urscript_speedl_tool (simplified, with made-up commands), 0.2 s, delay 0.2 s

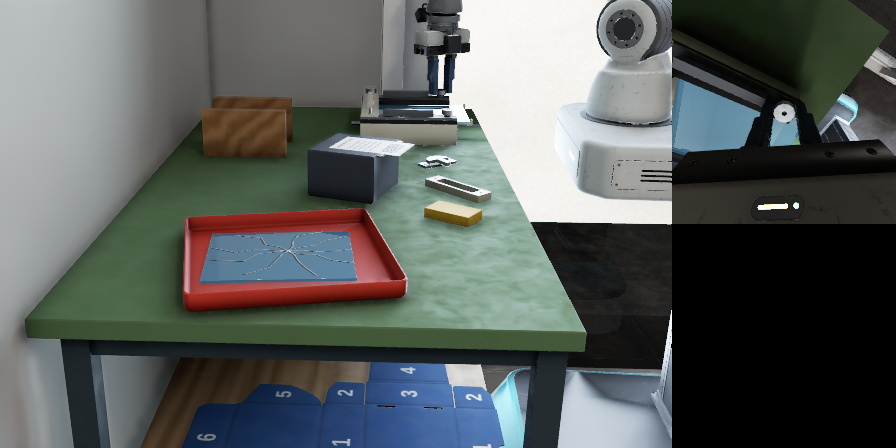R 222 329 1736, 1 100 -1, 87 0 49, 27. Base. Camera 402, 0 34 94, 100 0 0

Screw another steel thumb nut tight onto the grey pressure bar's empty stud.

speedl(in_tool([0.000, 0.000, 0.000, 0.00, 0.00, 0.00]), a=5)
rq_move(215)
set_base([0.000, 0.000, 0.00])
